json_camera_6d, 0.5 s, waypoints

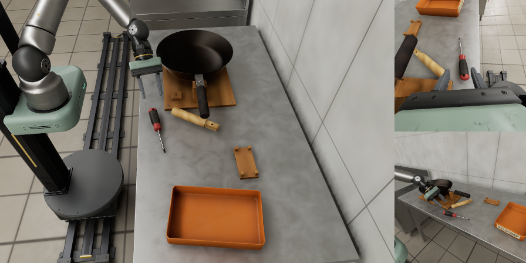R -162 -136 1043, 20 97 10, -97 22 -14, 50. Base. Camera 801, 0 -65 -76
{"arm": {"position": [-0.162, -0.136, 1.043], "rotation": [0.154, 0.068, -0.986, -0.967, 0.215, -0.136], "gripper": 0.050}, "base": [0.000, 0.000, 0.000]}

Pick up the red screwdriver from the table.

{"arm": {"position": [-0.168, -0.122, 1.049], "rotation": [0.197, 0.060, -0.979, -0.962, 0.206, -0.181], "gripper": 0.050}, "base": [0.000, 0.000, 0.000]}
